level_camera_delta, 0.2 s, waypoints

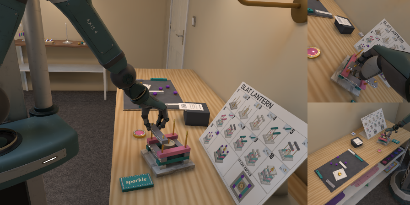R 19 410 751, 0 100 6, 92 -2 40, 17, tips 16 31 125, 22 63 125, 5 63 125. Base. Camera 545, 2 39 92, 100 -5 0

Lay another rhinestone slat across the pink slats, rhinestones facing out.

R500511499500500500485t502519494i499488496m499494498 B500500500
